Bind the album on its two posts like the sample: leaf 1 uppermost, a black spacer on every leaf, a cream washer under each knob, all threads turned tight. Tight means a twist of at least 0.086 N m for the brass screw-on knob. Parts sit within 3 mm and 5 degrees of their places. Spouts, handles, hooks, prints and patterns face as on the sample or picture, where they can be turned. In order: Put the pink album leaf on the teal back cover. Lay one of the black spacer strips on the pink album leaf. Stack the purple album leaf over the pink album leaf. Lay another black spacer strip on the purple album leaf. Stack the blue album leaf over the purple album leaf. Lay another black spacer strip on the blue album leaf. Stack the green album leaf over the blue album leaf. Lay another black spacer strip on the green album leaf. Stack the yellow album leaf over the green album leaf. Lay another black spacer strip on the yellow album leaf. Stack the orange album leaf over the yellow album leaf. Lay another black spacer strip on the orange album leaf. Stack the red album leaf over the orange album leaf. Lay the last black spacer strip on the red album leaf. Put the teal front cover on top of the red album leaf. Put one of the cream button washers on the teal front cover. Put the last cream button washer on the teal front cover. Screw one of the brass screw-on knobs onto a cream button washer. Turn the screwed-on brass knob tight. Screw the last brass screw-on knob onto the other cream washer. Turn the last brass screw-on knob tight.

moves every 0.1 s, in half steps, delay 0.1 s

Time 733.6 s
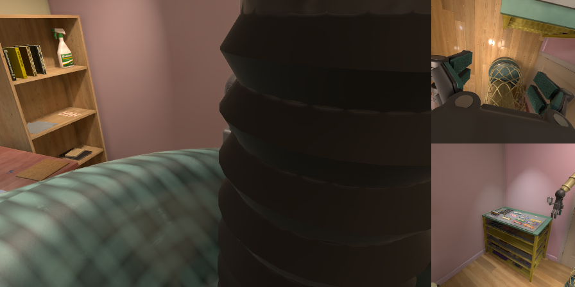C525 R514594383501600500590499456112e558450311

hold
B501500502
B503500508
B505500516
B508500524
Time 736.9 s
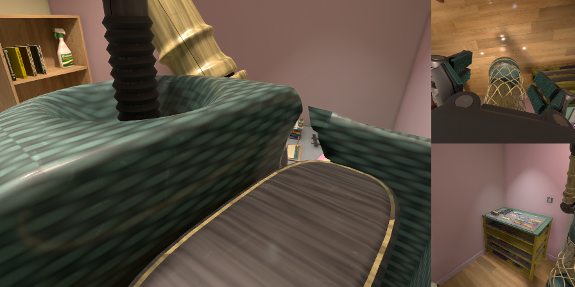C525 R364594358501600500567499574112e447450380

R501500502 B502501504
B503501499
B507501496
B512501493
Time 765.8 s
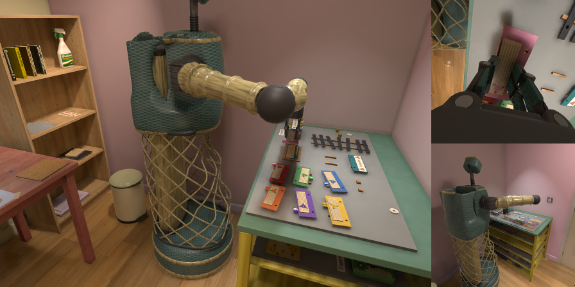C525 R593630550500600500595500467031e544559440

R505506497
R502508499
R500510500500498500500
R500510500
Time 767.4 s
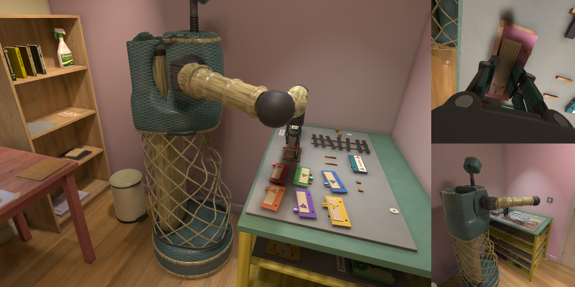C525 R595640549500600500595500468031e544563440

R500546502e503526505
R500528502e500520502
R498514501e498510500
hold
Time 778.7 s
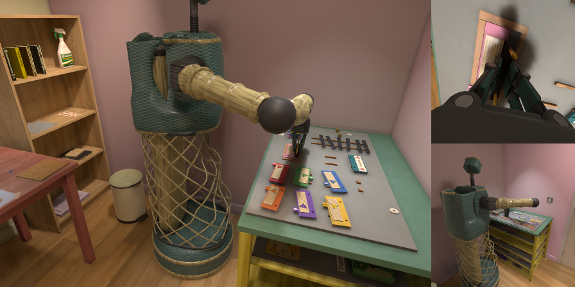C525 R602648548500600500595500468017e546569442

hold
R500500502
hold
hold
R500492500
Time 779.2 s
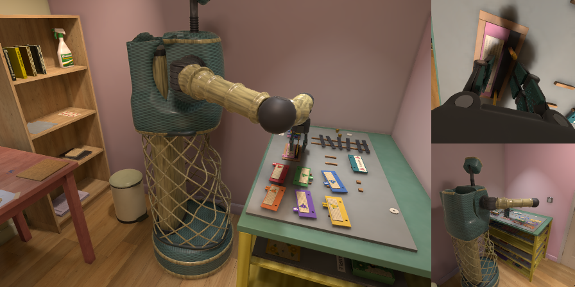C525 R602648548500600500595500468044e546568442

R500480500
R500458500
R498436500e494470492
R496424491
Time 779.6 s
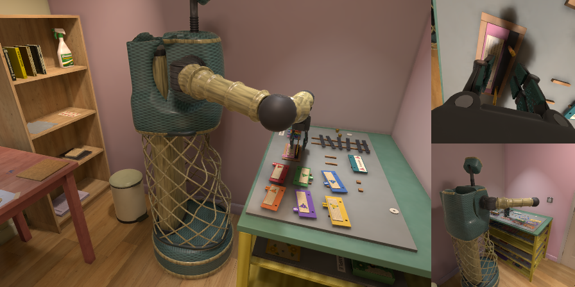C525 R602643547500600500595500468043e546565442

R493428478e478468482
R490444458e460474471
R483466436500498502500e444486461
R481482417e425492453
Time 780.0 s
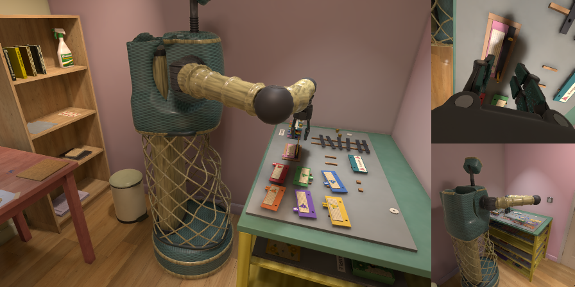C525 R601628542500600500595500468043e541559438

R477494404500496500500e412496449
R474500399500496500500e403502449
R476496397500496500500e402498453
R474500397500494502500e405504460
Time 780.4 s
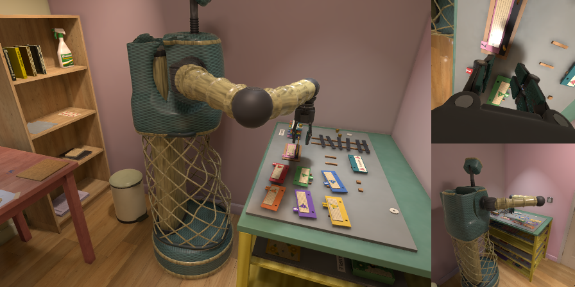C525 R596626522500600500595500470043e522558427

R476500397498494500500
R474504397498494500500
R474500397500494500500e405502474
R474498397500494500500e408508479
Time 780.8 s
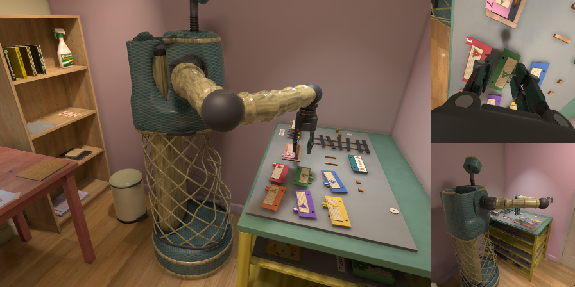C525 R591626500500600500597500475043e501558419

R474498399498494501500e414504483
R476498397498496501500e421504487
R476500397498496500500
R476502397500494500500
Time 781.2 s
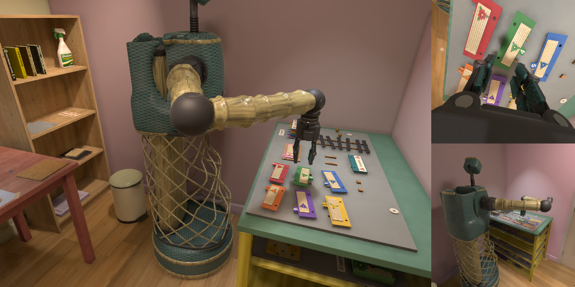C525 R585626477500600501598500479043e481559415

R474504399
R476514405498496500500
R480530421
R486548441
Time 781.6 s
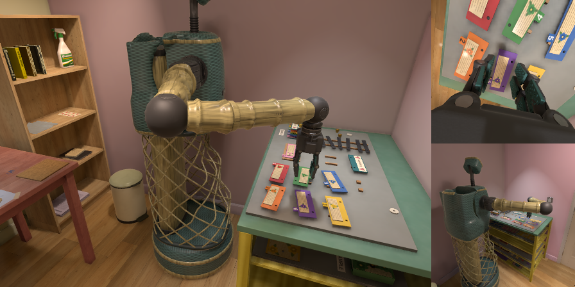C525 R580628455500600501598500482043e466559414

R491562461
R496560476
R498546491
R498526500
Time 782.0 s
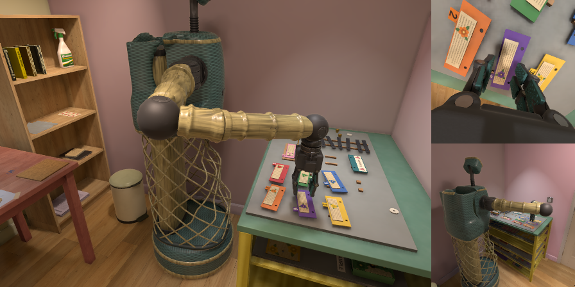C525 R578640445500600501598500483043e462561414

R500508502
hold
hold
hold
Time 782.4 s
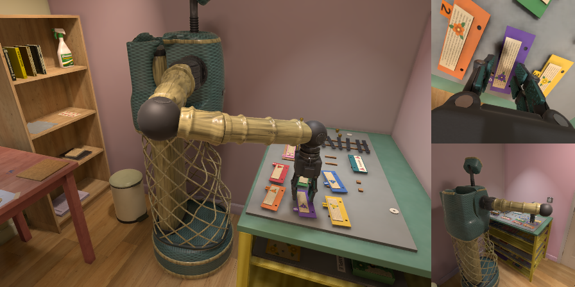C525 R577643444500600500598500483044e462561414

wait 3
R503504503500500500495
R507510506
R508518508
R506522508e512508501
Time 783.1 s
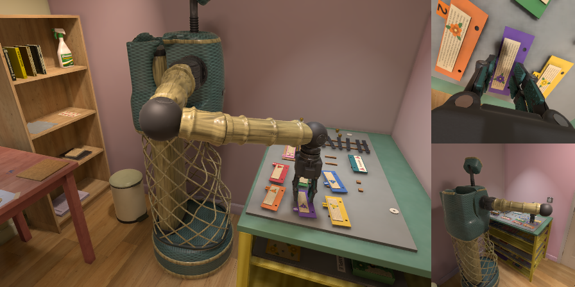C525 R578645445500600500598500483038e463561414

R502520507e510508500
R501514504e504508501
R501506502
hold
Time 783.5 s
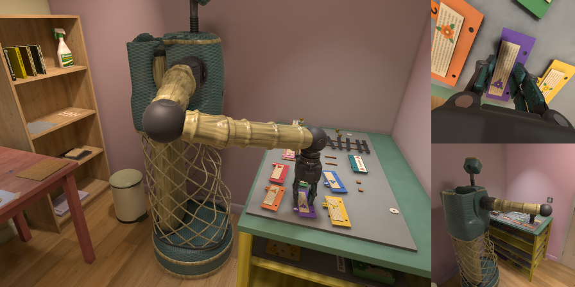C525 R579649446500600500598500483038e465563414

hold
R500500500500498500490
R500500500500498500490
R500500500500500500490
R500502502500500500490
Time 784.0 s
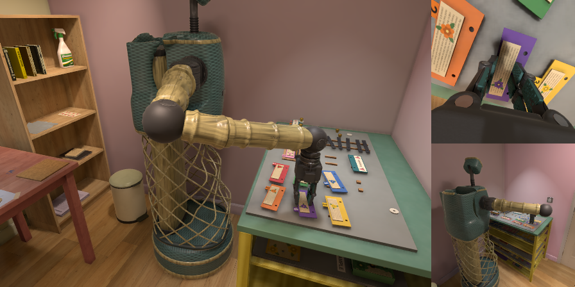C525 R579649446500600500599500483032e465563414

hold
hold
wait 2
R500488502
R500472502
